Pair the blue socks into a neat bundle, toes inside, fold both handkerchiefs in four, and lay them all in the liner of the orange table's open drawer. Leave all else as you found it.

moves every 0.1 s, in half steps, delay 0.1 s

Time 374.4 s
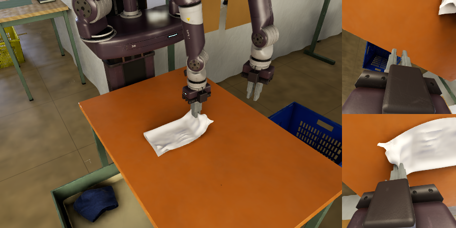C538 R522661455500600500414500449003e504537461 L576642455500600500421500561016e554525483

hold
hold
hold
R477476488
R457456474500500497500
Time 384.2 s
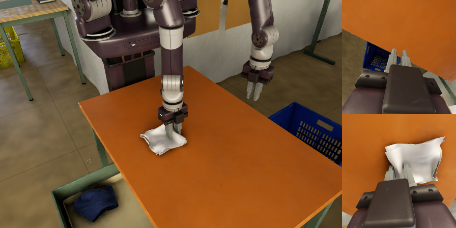C538 R500669436498600499416498446026e495543441 L575642455500600500421500561016e554525482

hold
R506516500503500497495
hold
R504516499500500497495
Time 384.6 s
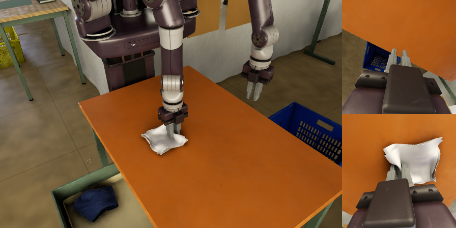C538 R500669436498600499416498446018e495543441 L575642455500600500421500561016e554525482

hold
R506516500503500497495
hold
R503516500502500499497
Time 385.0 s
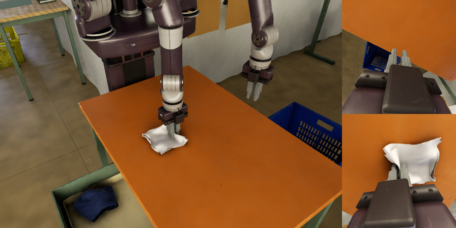C538 R500669436499600499416499446012e494543441 L575642455500600500421500561016e554525482

hold
R503516500502500499497
hold
R500516500502500499497
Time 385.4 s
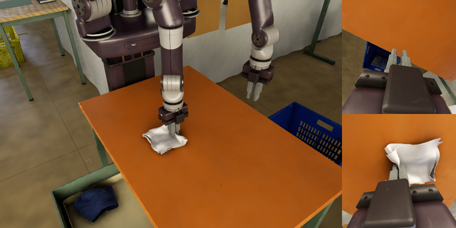C538 R501669437499600499416499445007e494543441 L575642455500600500421500561016e554525483

hold
hold
R497486497
R495458494499500498500
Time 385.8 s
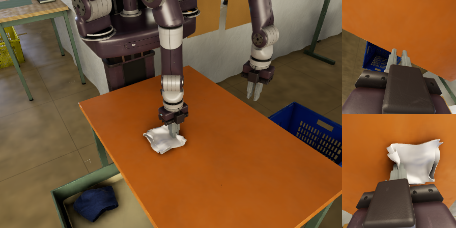C538 R501669437499600500416499445003e494543441 L576642455500600500421500561016e554525483

R492434488
R484432490
R486458496
R493484501
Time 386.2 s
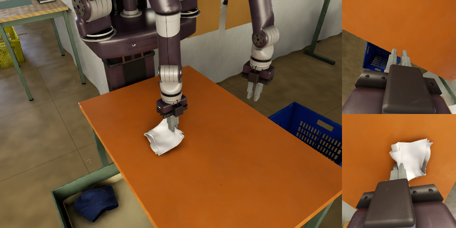C538 R500658434500600499416500445003e492531440 L576642455500600500421500561016e554524483

hold
hold
hold
hold
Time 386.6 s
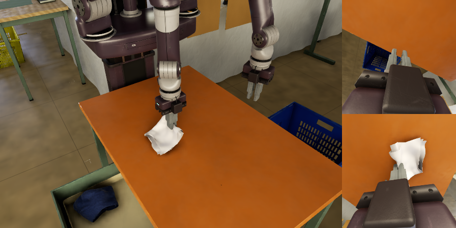C538 R499656434500600499416499445003e492530440 L576642455500600500421500561016e554524483

R496500501
hold
hold
hold
hold
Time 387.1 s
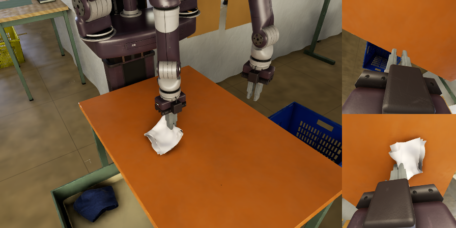C538 R499656434500600499416499445003e491530440 L576642455500600500421500561016e554524483

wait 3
R495466497
R489432491500498500500
R479422476499486498500e453430498 Le500502500
R474432459497474500500e446444498
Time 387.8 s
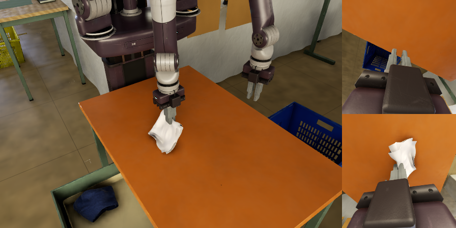C538 R498647432502600499417501444003e488521440 L576642455500600500421500561016e555524482

R461440444493460501500
R454446434490454501500
R459474443492458499500
R468486446492460499500
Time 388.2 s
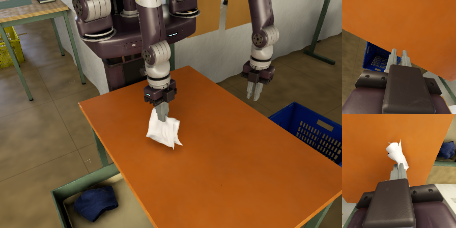C538 R491638421504600496437499423003e477514437 L575642455500600500421500561016e554525483

R469488445492460499500
R468488443492460499500
R464490442490462501500
R460494437491462502500
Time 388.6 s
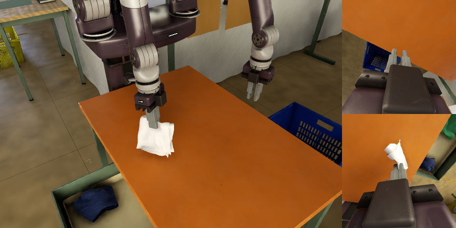C538 R485636409506599491461494408003e469513432 L576642455500600500421500561016e554525483

R457496434490460503500
R459498433491460505500
R457498431490462506500
R457498431490462506500
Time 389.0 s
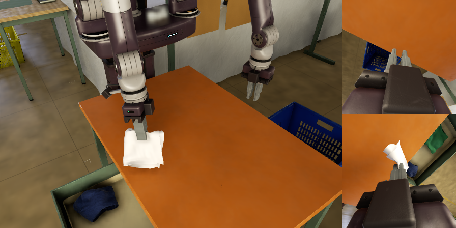C538 R478636397507599488486489402003e463514428 L575642455500600500421500561016e554525483

R459498433490460506500
R459498433491462508500
R457498431491462508500
R457498431491462508500
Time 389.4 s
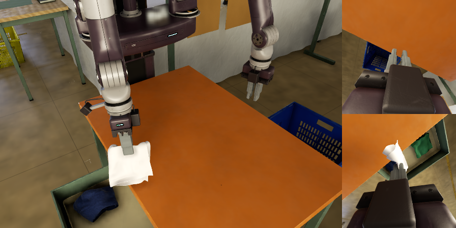C538 R468636380506598483518482403003e454518421 L575642455500600500421500561016e554525483

R460496431489462509500
R460500434491462511500
R462510433491462511500
R464526433489464509500
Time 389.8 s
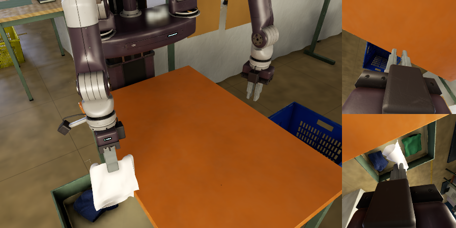C538 R460637365505598479545479413003e449523417 L575642455500600500421500561016e554525483

R478560446488476508500
R490592464488488502500
R501610476489496499500
R504610483489500499500
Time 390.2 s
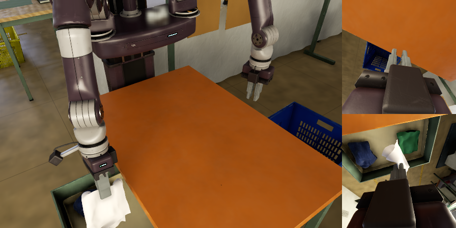C538 R457651357506596474556476421003e447535411 L575642455500600500421500561016e554525483

R502604496489500499500
R497596505490500498500
R492576512493500498500e496574501 Le503502497
R488556520494500500500
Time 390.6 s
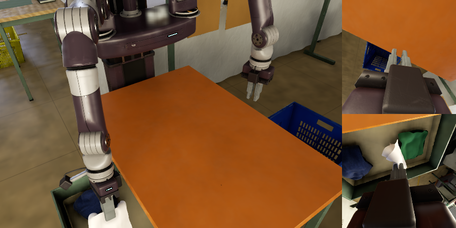C538 R456674356506595468556471422003e447558406 L575642455500600500421500561016e554524483

R487540524
R485532526495500497500
R485536529495500497500e479558562 Le503502497
R482548534496500498500e476580589 Le505502496
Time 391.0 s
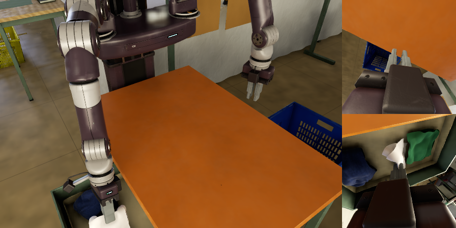C538 R454682359506594465555468423003e446565408 L575642455500600500421500561016e554524483

R470568551493500501500e472606615 Le505502496
R465580567492500499500e468610614 Le505502496
R470564554493500498500e474590590 Le503498497
R482538531496498498500e483556554
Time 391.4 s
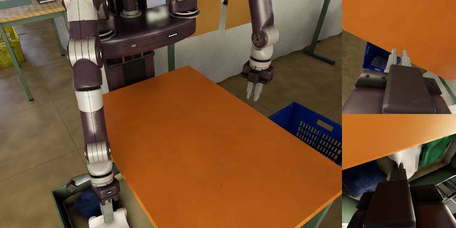C538 R449694368504592461555465424003e442579423 L575642455500600500421500561016e554524482

R492516512e491528523
Re495510507
Re497502500
Re497500497
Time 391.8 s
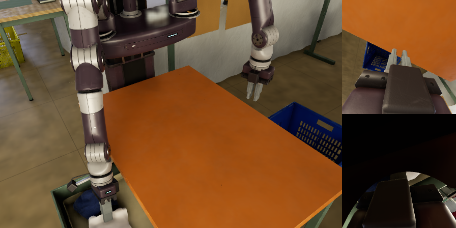C538 R448698370504591460556464425003e441586431 L575642455500600500421500561016e555524482

hold
hold
hold
hold
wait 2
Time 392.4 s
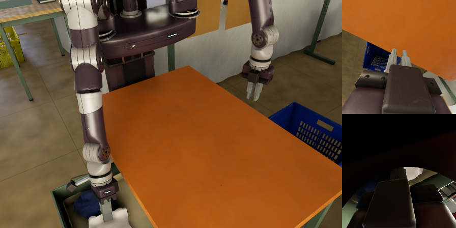C538 R448698370505591460556464425003e440586431 L575642455500600500421500561016e555524482

R501498502
hold
R501496502
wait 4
R500498503500500500527
hold
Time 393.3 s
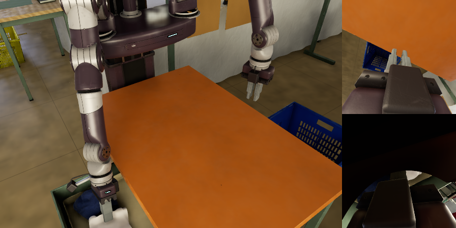C538 R448698370505591460556464425003e440586430 L575642455500600500421500561016e555524482

hold
hold
R500492503
R499468508503500500500
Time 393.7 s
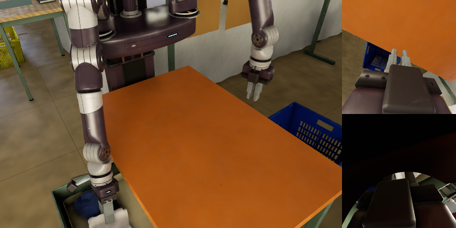C538 R448698370505591460556464425030e440586430 L575642455500600500421500561016e555524482

R499440511506500500500
R498422507514500501500
R498414504521500503500
R499412498524500503500e510376410 Le499502498
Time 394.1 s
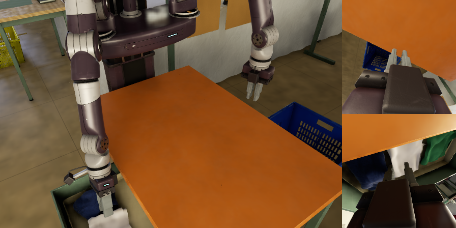C538 R448688371505593464556468424030e441573427 L575642455500600500421500561016e555524482

R500412494525500502500e507398437 Le498502501
R501412489525500502500e504418465 Le497502503
R501408483524500503500
R505404478522500505500
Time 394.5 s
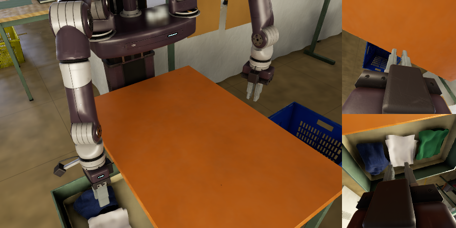C538 R448667369503598482556484419030e442548413 L575642455500600500421500561016e554524483

R505406475522500505500
R506414476521500503500
R504430481517500501500
R501454489511500501500
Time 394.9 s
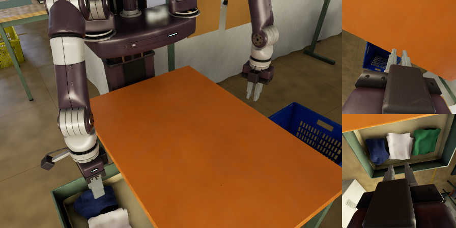C538 R449649364501600497557497418030e443540413 L575642455500600500421500561016e554524483

R500476497
hold
hold
hold
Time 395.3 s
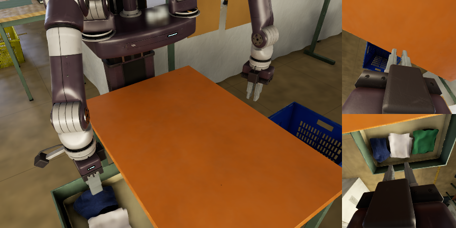C538 R450645362501600501557500418030e443540413 L575642455500600500421500561016e554524483

hold
hold
hold
hold
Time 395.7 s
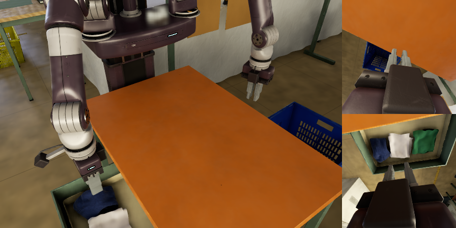C538 R450645362501600501557500418030e443540413 L575642455500600500421500561016e554524483

hold
hold
hold
hold
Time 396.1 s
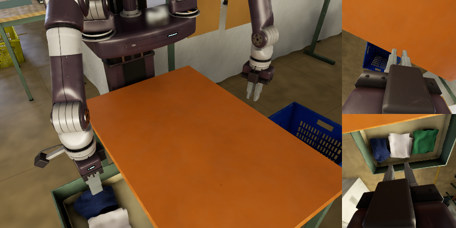C538 R450645362501600501557500418030e443540413 L575642455500600500421500561016e554524483

done
